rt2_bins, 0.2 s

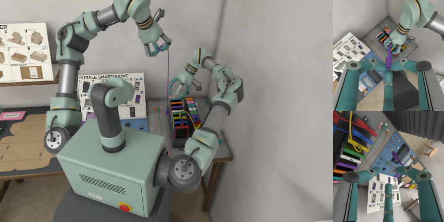R 543 -43 328, -30 40 -87, -46 73 50, 44, tips 0 -30 147, 26 15 147, -26 15 147. L 460 10 604, 47 -16 -87, 13 -96 25, 9, tips 0 14 133, 13 -8 132, -7 -5 130. Base. Camera -328 -270 1002, 72 22 -66, 31 -95 2

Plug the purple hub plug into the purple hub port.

0 128 128 128 128 128 128 175 128 128 128 128 128 128 128 128 128 128 128 128 128 128 128 255 128 128 128 127 129 127 128 128 128 128 128 128
